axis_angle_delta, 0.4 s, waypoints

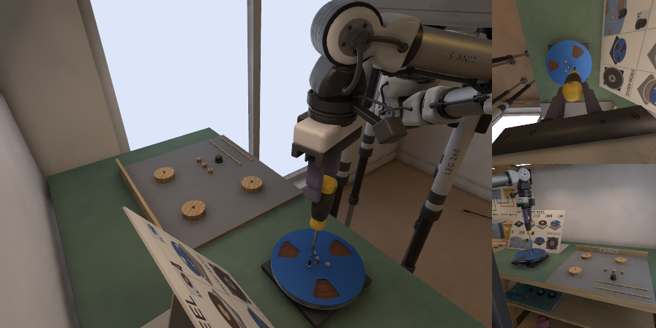R 719 -8 239, 0 1 -100, 99 -10 0, 31. Camera 1074 124 520, -66 -52 -55, -61 79 -1

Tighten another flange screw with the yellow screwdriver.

position: 0.0 -0.2 -0.6; rotation: 0.00 0.00 1.00 18.9; gripper: 2.2
